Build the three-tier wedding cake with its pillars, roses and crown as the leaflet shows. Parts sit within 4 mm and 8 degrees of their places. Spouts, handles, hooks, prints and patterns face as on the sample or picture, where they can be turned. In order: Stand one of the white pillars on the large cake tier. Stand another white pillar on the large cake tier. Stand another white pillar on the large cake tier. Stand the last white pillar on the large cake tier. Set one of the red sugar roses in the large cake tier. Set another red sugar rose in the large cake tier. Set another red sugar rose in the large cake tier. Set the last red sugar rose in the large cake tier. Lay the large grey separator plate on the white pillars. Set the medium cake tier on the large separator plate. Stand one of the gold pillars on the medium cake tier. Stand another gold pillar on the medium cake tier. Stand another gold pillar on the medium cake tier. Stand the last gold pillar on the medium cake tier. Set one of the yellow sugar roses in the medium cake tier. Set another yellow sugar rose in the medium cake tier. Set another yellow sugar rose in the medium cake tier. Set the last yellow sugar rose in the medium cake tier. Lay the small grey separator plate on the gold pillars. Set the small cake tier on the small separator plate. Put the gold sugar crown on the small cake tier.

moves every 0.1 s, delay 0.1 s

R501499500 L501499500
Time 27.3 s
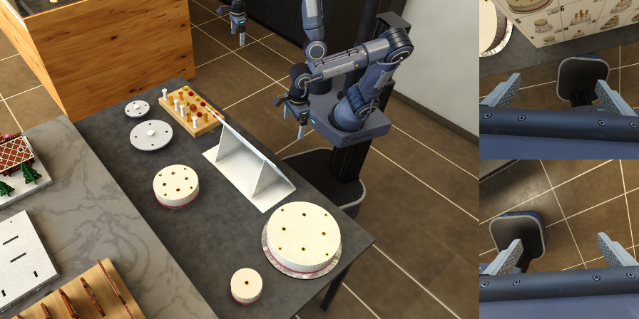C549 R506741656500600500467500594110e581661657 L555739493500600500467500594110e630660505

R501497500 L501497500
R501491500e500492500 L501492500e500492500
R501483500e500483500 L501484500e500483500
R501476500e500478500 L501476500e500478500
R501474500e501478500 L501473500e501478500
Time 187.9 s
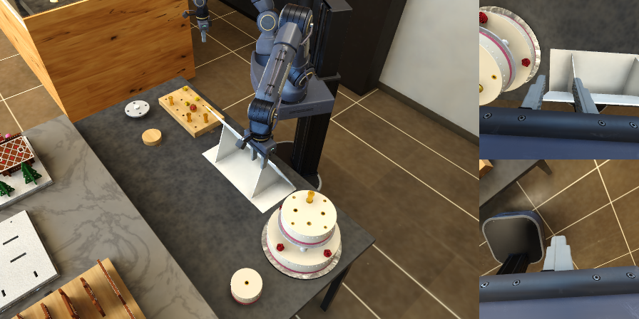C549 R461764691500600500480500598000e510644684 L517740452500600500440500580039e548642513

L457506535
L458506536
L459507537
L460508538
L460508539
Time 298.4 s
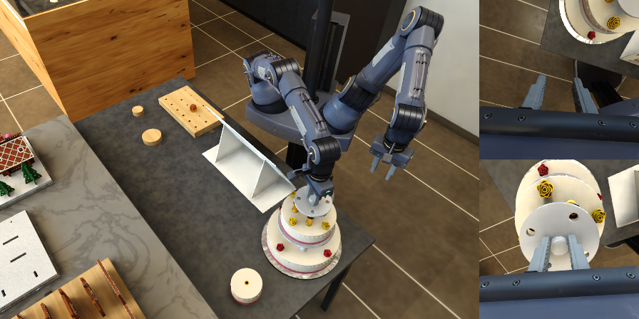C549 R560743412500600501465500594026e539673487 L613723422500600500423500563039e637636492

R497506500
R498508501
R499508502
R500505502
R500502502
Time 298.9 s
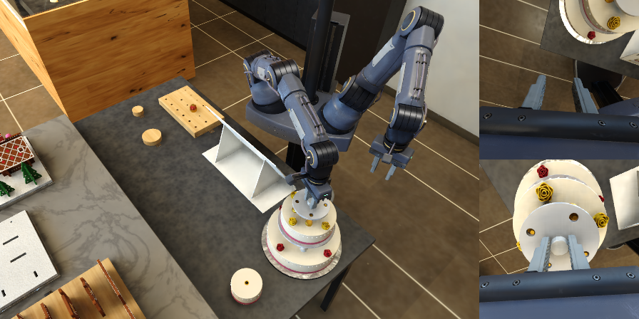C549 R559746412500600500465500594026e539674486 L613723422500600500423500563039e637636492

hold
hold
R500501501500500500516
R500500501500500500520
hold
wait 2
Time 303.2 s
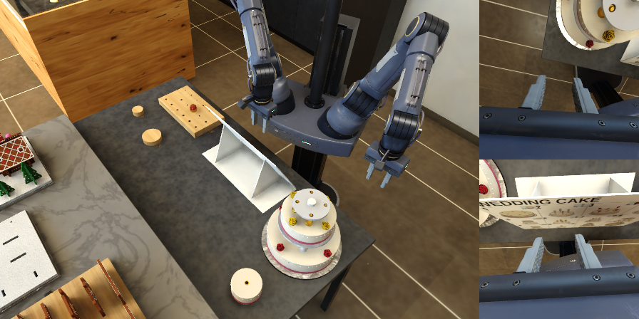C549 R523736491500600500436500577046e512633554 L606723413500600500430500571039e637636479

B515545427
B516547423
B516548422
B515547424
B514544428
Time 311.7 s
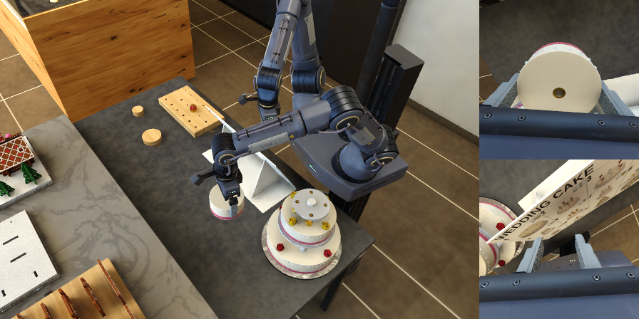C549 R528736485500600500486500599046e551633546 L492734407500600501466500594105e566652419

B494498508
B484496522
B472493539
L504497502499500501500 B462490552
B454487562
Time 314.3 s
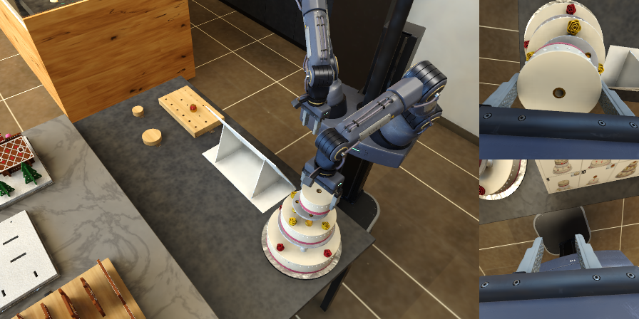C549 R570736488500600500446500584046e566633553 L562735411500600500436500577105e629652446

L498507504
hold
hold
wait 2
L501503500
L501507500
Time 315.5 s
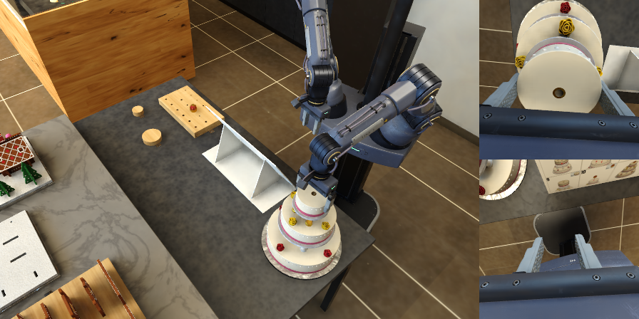C549 R570736488500600500446500584046e566633553 L561741412500600500438500578105e626654446

L501501501499500500510
hold
L501500500
hold
hold
R500499501500500500505 L501498501
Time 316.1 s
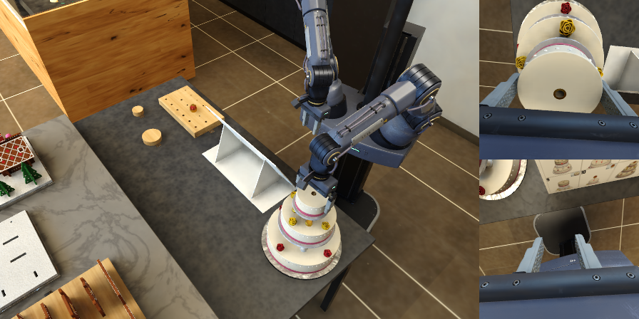C549 R570736488500600500446500584046e566633553 L561741412500600500438501578110e626654446

R493500499 L501492501
R482500496 L501485501
R467500493 L500476501
R454501490500499500500 L502470502
R446502490 L510472503
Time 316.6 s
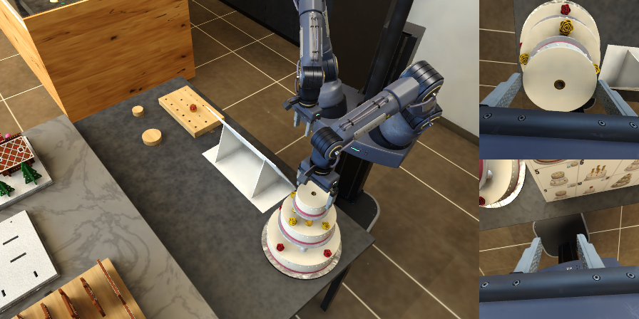C549 R559736486501600500446500584051e565634552 L561734412500600499438501578110e627653447

R444502491 L520479504
R445502493499499501500 L534491506
R444503495 L545500508
R443503497 L551507508
R443503499 L550512508
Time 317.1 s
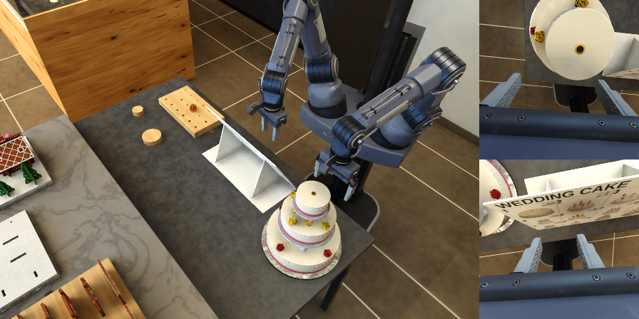C549 R529738483501600500445501583051e557637544 L576728414500600499438501578110e640645450

R442504502500499501500 L550516509501500500500
R445505506 L548517509
R444505510 L550518508
R444506513500499500500 L549518509
R447507517 L546518509
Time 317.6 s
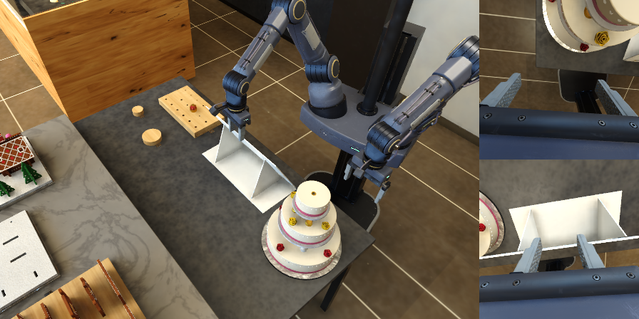C549 R498741486501600500444500583051e546644538 L603737417500600500438500578110e658638454

R447508522 L543518507
R450508527500499501500 L533514506
R455509531 L520508504
R458510536 L510503502
R459511541499499501500
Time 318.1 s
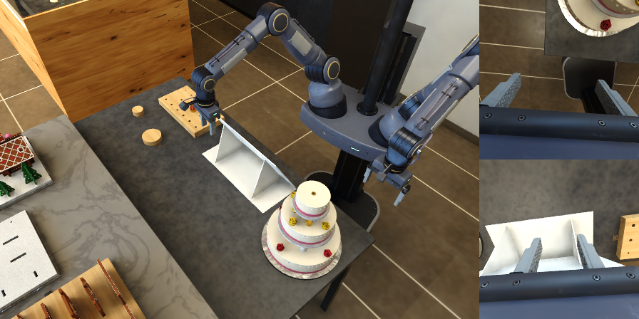C549 R472746501501600500442500582051e534653537 L620744420500600500438500578110e669637457

R464512544
R469512547
R474513549
R478514550500499500500
R481514553 L501500500
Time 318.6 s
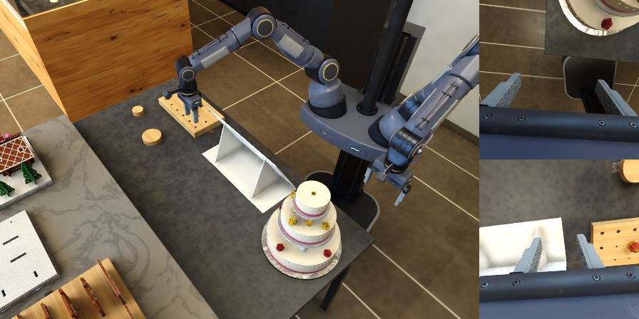C549 R455753525501600499441501581051e524661545 L620744420500600500438500578110e669637457

R485515552501499501500
R488516554
R490517553500499500500
R493518554
R495520554
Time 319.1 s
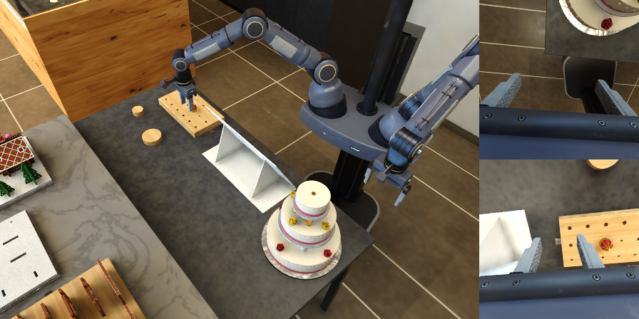C549 R448762554501600500440501580051e519668557 L620744420500600500438500578110e669637457

R497521552500499501500
R498523552
R500527550
R500531547
R502538541501499500500
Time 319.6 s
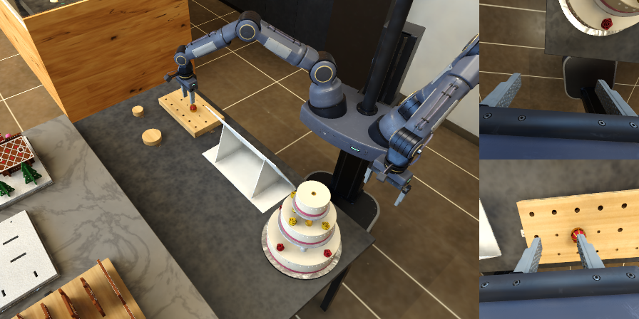C549 R447775582500600500439501579051e515677569 L620744420500600500438500578110e669637457

R502542532
R502545520
R502541508
R501532502500500501500
R501521500
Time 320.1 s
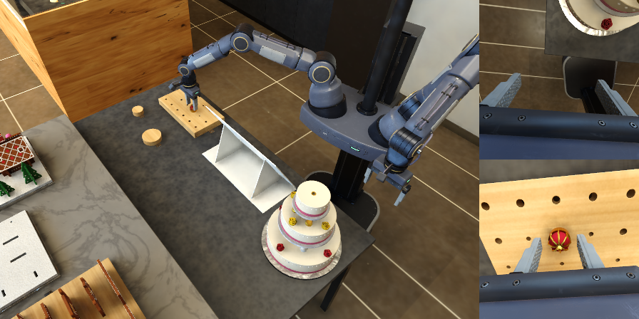C549 R448798594501600500438500579051e510693576 L619744420500600500438500578110e669637457

R501510500
R501502500
hold
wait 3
R502499499 L502500500
R503498498
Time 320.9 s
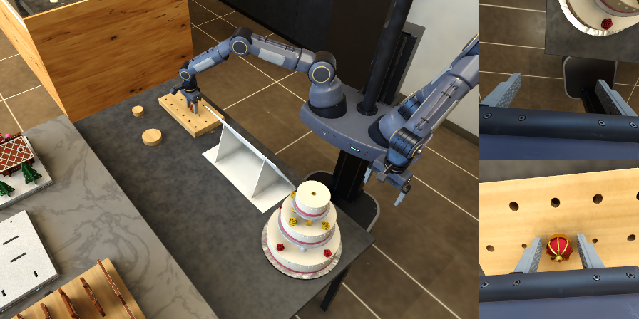C549 R448802594500600500438500579051e509697577 L619744420500600500438500578110e669637457

R502498499
hold
hold
R502498502
R502498503500500500477
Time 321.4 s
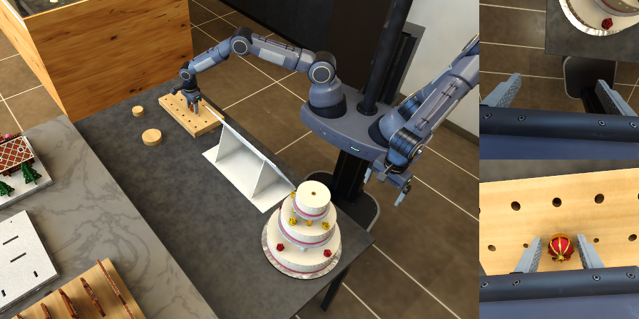C549 R448802593500600500438500579051e509697577 L620744420500600500438500578110e669637457

R502498503
hold
hold
hold
hold
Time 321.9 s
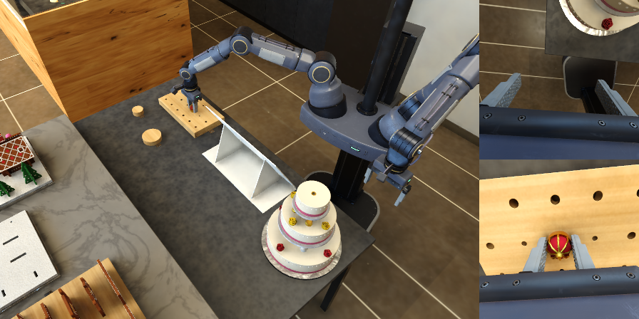C549 R449802594500600500438500579034e510697577 L620744420500600500438500578110e669637457

R501497500
R501490500
R501482500500500500490
R501475500
R502470498
R502464492
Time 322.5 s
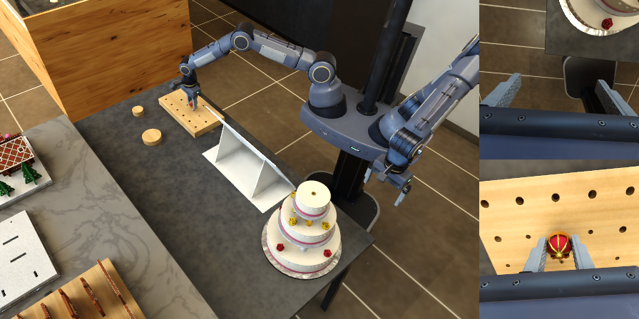C549 R448794594500600500438500579034e511692577 L620744420500600500438500578110e669637457

R503461483
R505463470
R507465459
R509469453
R510472452
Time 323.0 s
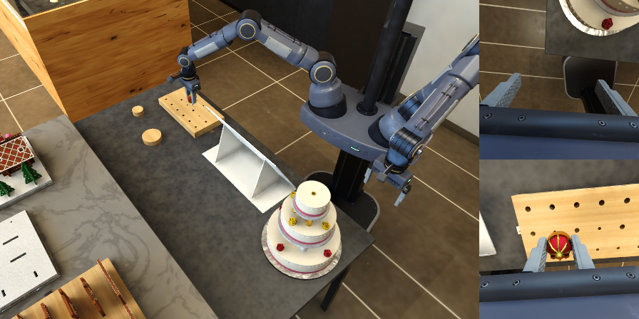C549 R450775579500600500438500579034e515676570 L620744420500600500438500578110e669637457

R511474452
R512475452
R513475449
R514477449500501500500
R516478451
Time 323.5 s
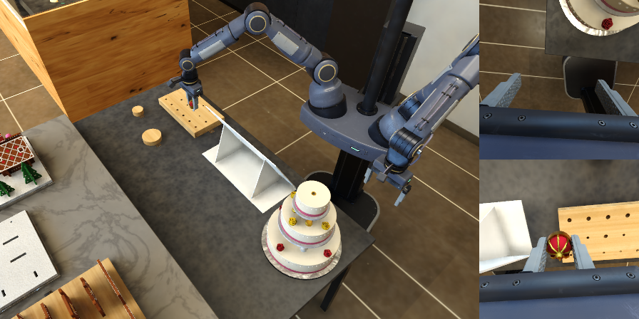C549 R455762553500600500438500579034e522664559 L620744420500600500438500578110e669637457

R517478451
R518479450
R519479450
R521481452
R522481451499500500500
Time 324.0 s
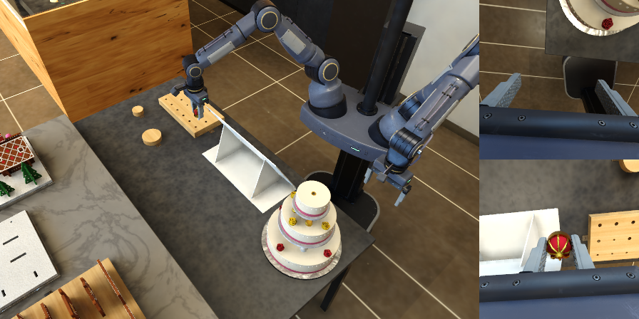C549 R463751526500600501439500579034e528656549 L620744420500600500438500578110e669637457

R524481451
R525481453
R526481453 L501499500
R527482454500501500500
R528484455
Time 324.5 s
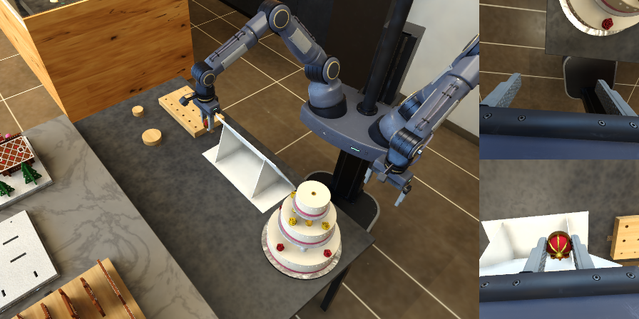C549 R475741500500600500439500579034e535652541 L620744420500600500438500578110e669637457

R529484456
R530484457
R532484457
R534485457
R534485459
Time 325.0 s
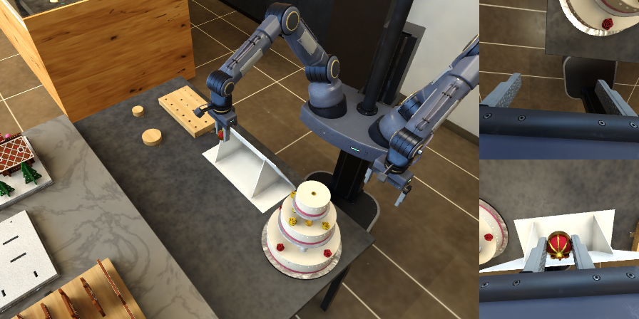C549 R490733475500600500440500580034e540650531 L620744420500600500438500578110e669637457

R536485460
R537486460
R538487462
R540487462
R541488463
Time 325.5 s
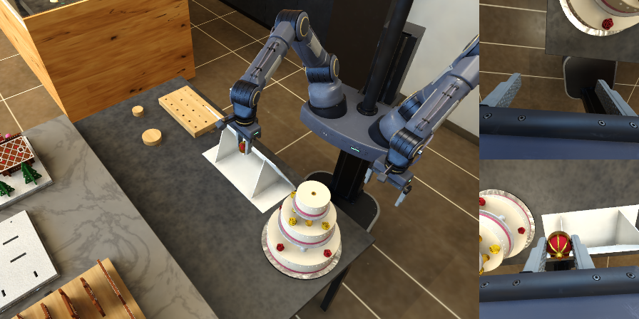C549 R509726453500600500440500580034e547650520 L620744420500600500438500578110e669637457

R541489464
R542489465500501499500
R544490465
R544492467
R545493468
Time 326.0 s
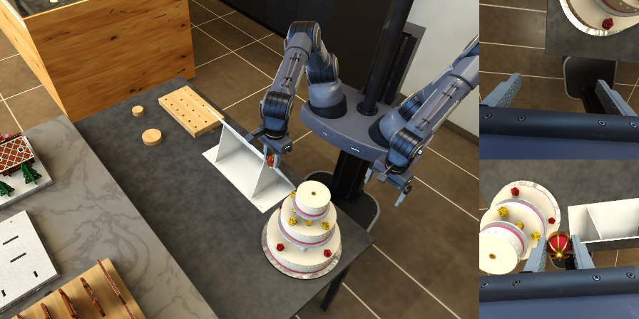C549 R531721433501600500440500580034e556653507 L620744419500600500438500578110e669637457

R546494469
R547496470
R546500473
R543505476
R530510483
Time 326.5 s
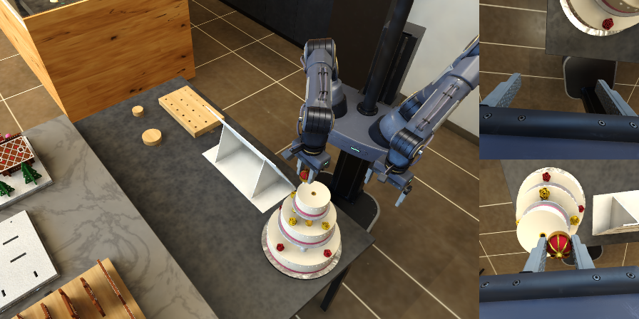C549 R555719415500600501441500580034e567660494 L620744419500600500438500578110e669637457

R516511491
R506507498499501500500
hold
hold
hold
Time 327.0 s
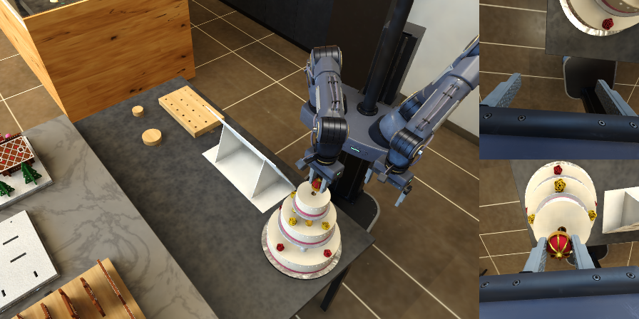C549 R561723411500600500441500581034e571664489 L620744419500600500438500578110e669637457

hold
hold
R499500503
R498500503
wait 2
R500499502
hold
R500500502
R499503503
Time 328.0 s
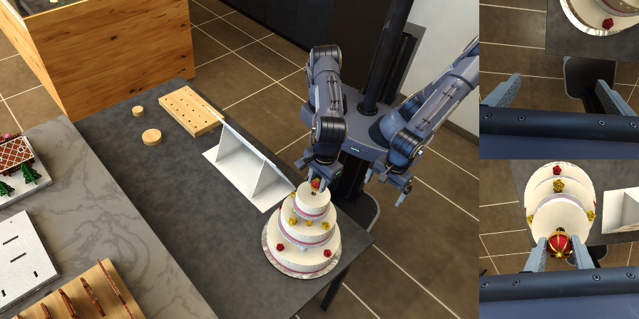C549 R561723412500600500441500581034e571663490 L620744419500600500438500578110e669637457

R499508503
R499512502
R500514502
R500515501
R500515502
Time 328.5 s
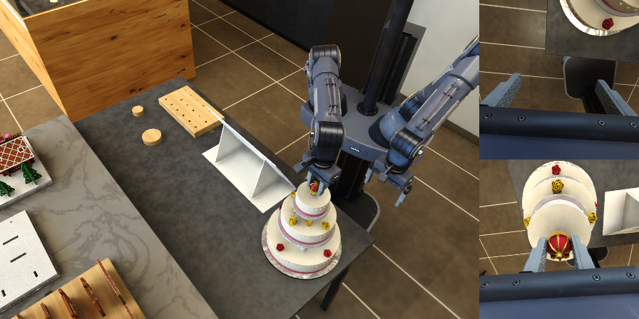C549 R560729412500600500441500581034e571663490 L620744419500600500438500578110e669637457

R500515502
R500511501
hold
hold
R501502502500499500513
R501500502500499500517
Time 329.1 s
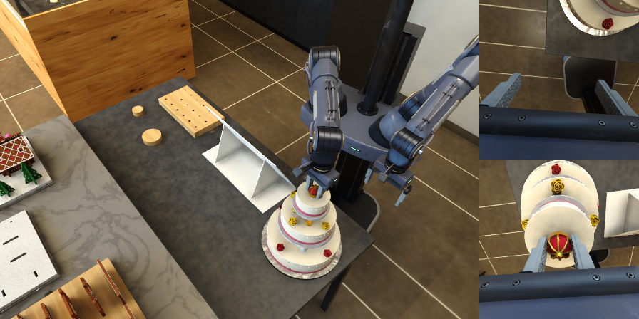C549 R560733412500600500441500581034e570664489 L620744420500600500438500578110e669637457

hold
hold
hold
R500499501
hold
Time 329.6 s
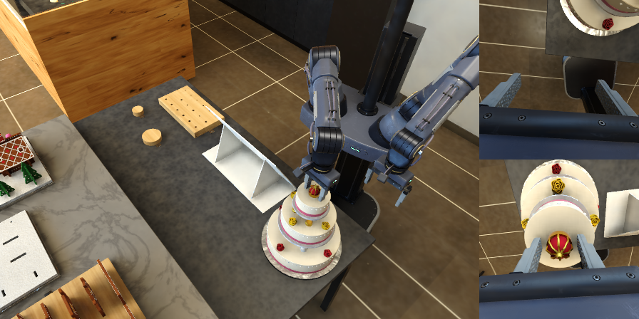C549 R561733412500600500441500580051e570664490 L620744419500600500438500578110e669637457

R499497502
R500491502
R500482502500501500540
R500472502500500500540
R499467505500500500540
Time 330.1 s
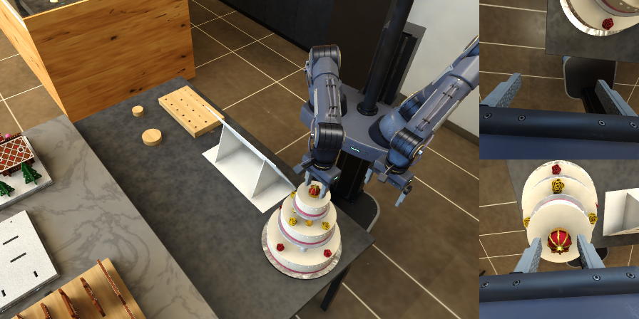C549 R561728412500600500441500581051e571663490 L620744419500600500438500578110e669637457

R496470518500500500540
R492476534500500500539
R489483547
R487490555
R487496557
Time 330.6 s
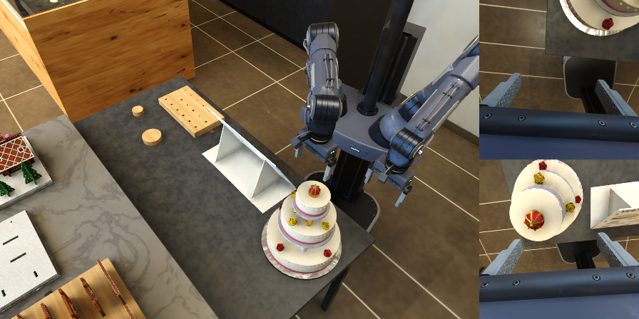C549 R557715427500600500441500581110e569651502 L620744419500600500438500578110e669637457

R488499553
R490501542
R494501527
R497500513
hold
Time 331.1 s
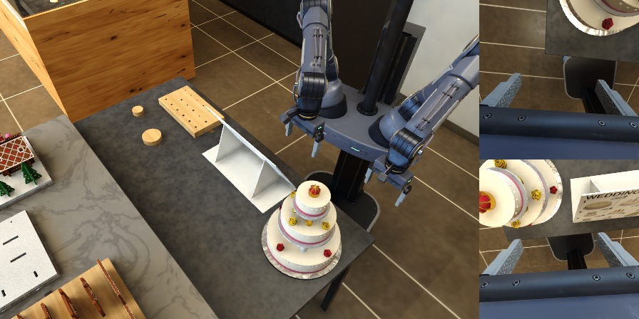C549 R553715449500600500441500581110e566640524 L620744420500600500438500578110e669637457

hold
R501500501
hold
hold
hold
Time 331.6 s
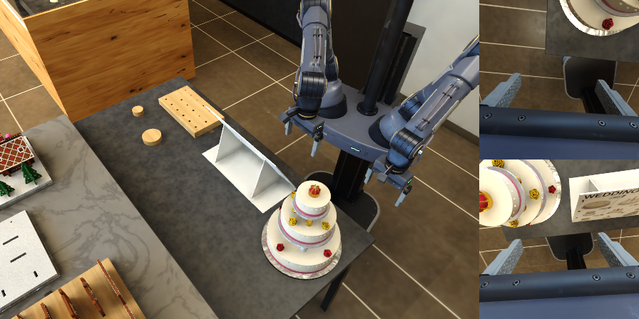C549 R553715449500600500441500581110e565639525 L620744419500600500438500578110e669637457

hold
hold
hold
hold
hold
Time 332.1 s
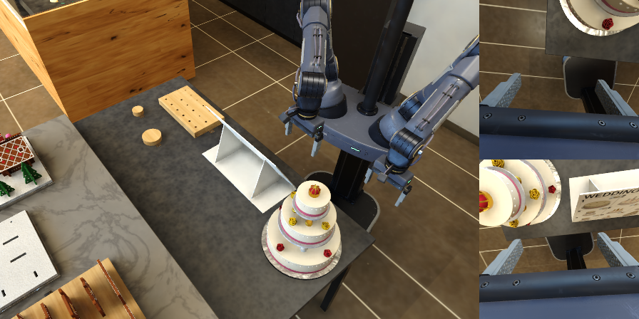C549 R553715449500600500441500581110e565639524 L620744419500600500438500578110e669637457

done
